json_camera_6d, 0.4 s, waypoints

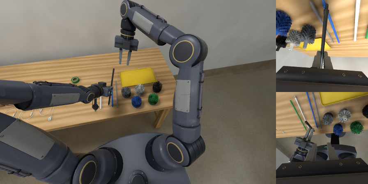R -76 -162 570, -20 81 55, 97 10 20, 30. L -178 -27 681, 29 -17 94, -94 -25 24, 9. Camera 1533, 0 -56 -83
{"right": {"position": [-0.076, -0.162, 0.570], "rotation": [-0.111, -0.576, 0.810, 0.974, 0.099, 0.203], "gripper": 0.030}, "left": {"position": [-0.178, -0.027, 0.681], "rotation": [-0.193, 0.953, 0.235, -0.938, -0.249, 0.242], "gripper": 0.009}}

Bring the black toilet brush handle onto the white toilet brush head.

{"right": {"position": [-0.113, -0.168, 0.585], "rotation": [-0.146, -0.517, 0.843, 0.961, 0.130, 0.246], "gripper": 0.030}, "left": {"position": [-0.161, -0.034, 0.655], "rotation": [-0.239, 0.856, 0.458, -0.882, -0.388, 0.266], "gripper": 0.000}}
